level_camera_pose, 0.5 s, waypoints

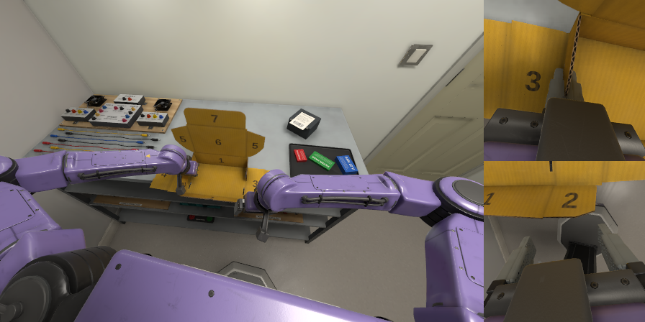R 33 544 207, -23 96 14, 97 22 5, 94. L -209 604 395, 4 93 38, 99 1 -11, 6. Base. Head 13 53. Camera 1473, 0 80 60, 100 0 0
R508636302477596514597522505094 L448651349504593538599501489006 B500500500 E500500

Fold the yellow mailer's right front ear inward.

R501646306479596518592514537094 L447654349504593538599500489006 E499499
